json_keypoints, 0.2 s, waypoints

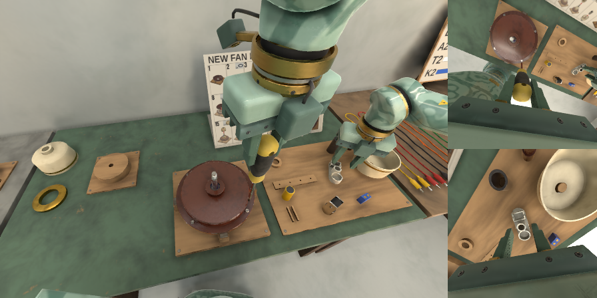R 509 -312 64, 1 0 -100, -30 -95 0, 39. L 338 -32 284, 3 2 -100, 48 -88 0, 31. Base. Head 6 50. Camera 163 7 495, 64 6 -77, 10 -100 0
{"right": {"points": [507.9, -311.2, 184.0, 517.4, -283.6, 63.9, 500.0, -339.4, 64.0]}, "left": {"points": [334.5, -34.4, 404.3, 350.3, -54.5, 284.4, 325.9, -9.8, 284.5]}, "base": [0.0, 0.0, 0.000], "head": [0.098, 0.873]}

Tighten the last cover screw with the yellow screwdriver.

{"right": {"points": [507.8, -310.8, 184.1, 517.5, -283.2, 64.1, 499.8, -339.0, 64.1]}, "left": {"points": [340.9, -34.1, 429.9, 360.5, -41.8, 309.9, 326.0, -18.6, 310.0]}, "base": [0.0, 0.2, 0.000], "head": [0.100, 0.874]}
